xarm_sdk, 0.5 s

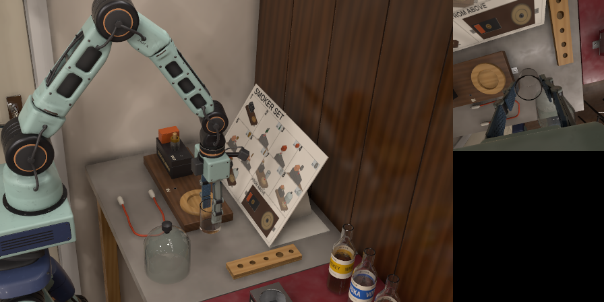R 464 -48 117, 0 -1 -100, 3 -100 1, 59. Base. Camera -77 -1353 1261, 34 76 -56, 92 -38 3
arm.set_servo_cartesian([464.4, -48.5, 117.1, 179.6, -0.2, 1.6])
arm.set_gripper_position(361)
base.move(0.0, 0.0, 0.0)

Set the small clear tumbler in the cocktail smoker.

arm.set_servo_cartesian([478.6, 62.6, 124.4, 179.8, -0.2, 1.6])
arm.set_gripper_position(342)
base.move(-0.1, 0.0, 0.0)
